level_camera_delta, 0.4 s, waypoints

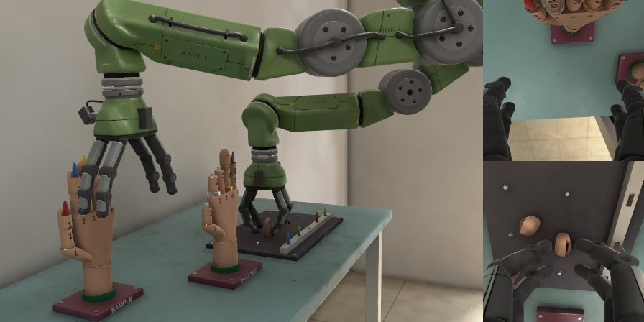R 45 343 1155, 0 100 0, 93 0 -36, 28, tips 18 -22 146, 18 22 147, -18 22 147, -18 -22 147. L -174 178 782, 1 100 0, 54 0 84, 126, tips 18 74 147, 18 -74 147, -18 -74 147, -18 74 147. Base. Camera 1185, -1 16 99, 100 3 0

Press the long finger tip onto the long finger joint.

R500500500500500500487t500506501i500492500m500492500r500508500 L500500500 B500500500
